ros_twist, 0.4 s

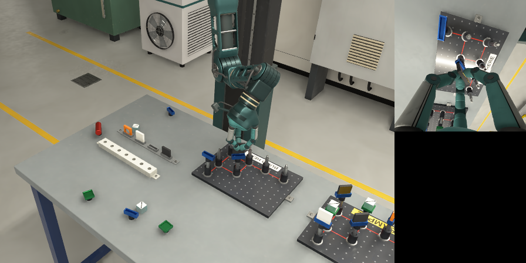R 292 260 991, -3 -4 -100, -96 27 1, 6, tips 0 -8 152, 14 8 153, -8 4 151. Base. Camera 1156 784 1768, -63 -51 -59, -64 77 2

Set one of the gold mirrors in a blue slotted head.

twist: {linear: {x: -0.003, y: 0.002, z: -0.002}, angular: {x: 0.00, y: 0.02, z: 0.02}}
gripper: {position: 0.000}
thumb: {thumb_x: 0.000, thumb_y: 0.000, thumb_z: 0.000}
index: {index_x: 0.000, index_y: -0.002, index_z: -0.002}
middle: {middle_x: 0.000, middle_y: 0.000, middle_z: 0.000}
cmd_vel: {linear: {x: 0.000, y: 0.000}, angular: {z: 0.000}}
